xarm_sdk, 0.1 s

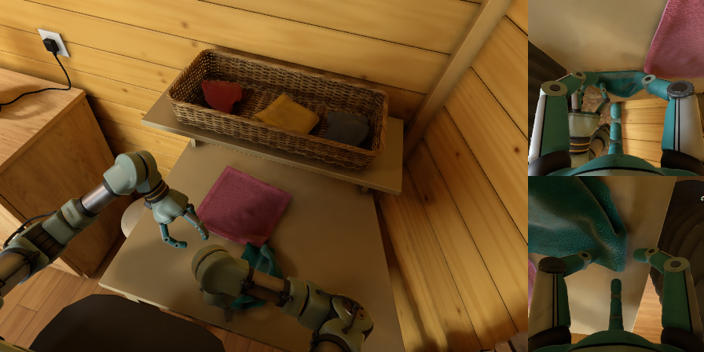R 343 -66 36, 8 -4 -100, -88 47 -9, 56, tips 0 -36 146, 31 18 146, -31 18 146. L 452 65 109, -10 -57 -81, 92 25 -29, 60, tips 0 38 146, 33 -19 146, -33 -19 146. Base. Camera 118 -174 874, 60 13 -79, 29 -95 7
right.set_servo_cartesian([343.4, -65.5, 36.2, -174.9, -0.1, -118.1])
right.set_gripper_position(337)
right.move_thumb(0.0, -36.4, 146.3)
right.move_index(31.1, 18.0, 146.1)
right.move_middle(-31.2, 18.3, 146.2)
left.set_servo_cartesian([451.5, 65.0, 109.2, -160.4, 30.2, 115.1])
left.set_gripper_position(356)
left.move_thumb(0.0, 37.7, 146.4)
left.move_index(32.9, -18.6, 146.2)
left.move_middle(-32.9, -18.9, 146.3)
base.move(0.0, 0.0, 0.0)

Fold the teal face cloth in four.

right.set_servo_cartesian([343.5, -64.7, 21.6, -174.8, 0.0, -118.1])
right.set_gripper_position(342)
right.move_thumb(0.0, -37.1, 146.1)
right.move_index(31.6, 18.2, 146.1)
right.move_middle(-31.8, 18.5, 146.3)
left.set_gripper_position(358)
left.move_thumb(0.0, 37.8, 146.3)
left.move_index(33.2, -18.8, 146.3)
left.move_middle(-33.1, -19.1, 146.4)
base.move(0.2, 0.0, 0.0)
